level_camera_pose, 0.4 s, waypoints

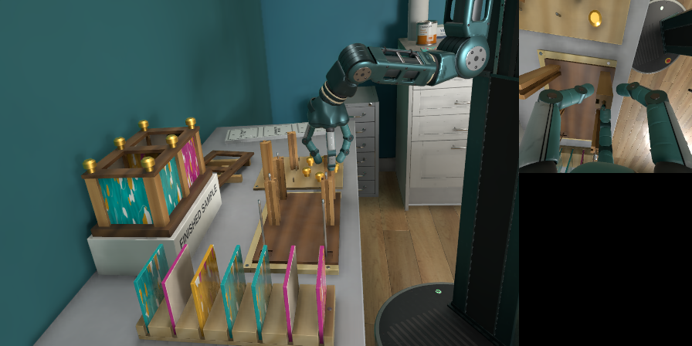R 125 406 954, 0 100 2, 84 1 -54, 39, tips 0 -29 152, 24 14 153, -23 13 152. Base. Camera 525, -4 40 91, 99 11 0
R531602489500600502584501446039t500500500i500500500m500500500 B500500500

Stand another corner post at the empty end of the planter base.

R531597489500600502583501444040i501500500m499500500
